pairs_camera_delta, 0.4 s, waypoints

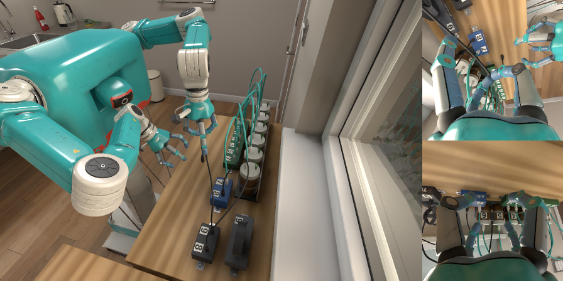R -118 53 760, 64 58 51, 58 -79 19, 72, tips 0 -43 124, 42 0 123, 0 42 123, -42 0 123. L -30 -17 632, 5 77 64, -98 15 -10, 0, tips 0 6 111, 75 0 122, 0 -6 111, -76 0 122. Base. Camera 672, -4 -75 -66

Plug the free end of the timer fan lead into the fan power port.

R: position x=+30 y=-1 z=-1 grip=-20 thumb thumb_x=+0 thumb_y=+10 thumb_z=-1 index index_x=-8 index_y=+0 index_z=+0 middle middle_x=+0 middle_y=-8 middle_z=+0 ring ring_x=+8 ring_y=+0 ring_z=+0 | L: position x=+1 y=+0 z=+0 rotation rx=+0.4 ry=+0.6 rz=+0.3 thumb thumb_x=+0 thumb_y=-7 thumb_z=-6 index index_x=+1 index_y=+0 index_z=+0 middle middle_x=+0 middle_y=+12 middle_z=-9 ring ring_x=+0 ring_y=+0 ring_z=+0 | base forward=+0 left=+0 turn_left=+0.0
